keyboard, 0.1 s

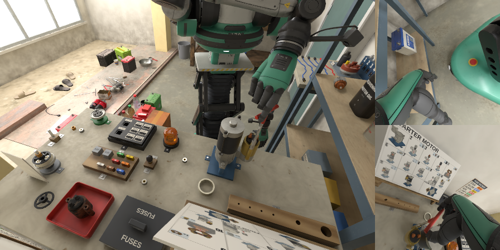R 209 282 347, 1 100 0, -58 0 -81, 37, tips 20 11 124, 14 83 125, 6 44 74, -10 40 66, -21 39 59. L 510 958 848, -2 88 48, -5 -48 88, 96, tips 15 12 123, 21 -106 124, 4 -106 125, -13 -107 122, -28 -104 102. Base. Camera 1447, 1 70 72, 100 -1 0

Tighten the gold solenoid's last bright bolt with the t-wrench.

R> r3 q3 z24 thumb 0 -9 0 index 0 8 -2
